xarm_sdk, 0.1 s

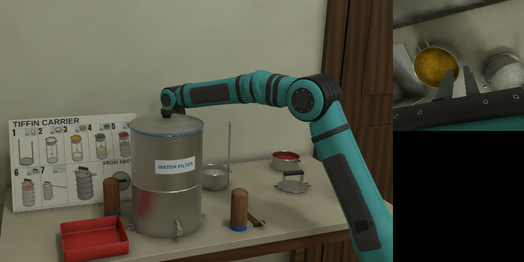R 773 462 93, 0 0 -100, 11 -99 0, 21. Base. Camera -800 772 679, 93 -23 -29, -24 -97 2
arm.set_servo_cartesian([773.1, 462.4, 93.1, 179.8, 0.2, 6.5])
arm.set_gripper_position(163)
base.move(0.0, 0.0, 0.0)

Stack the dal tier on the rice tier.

arm.set_servo_cartesian([773.2, 462.2, 88.9, 179.8, 0.3, 6.5])
base.move(0.0, -0.2, 0.0)
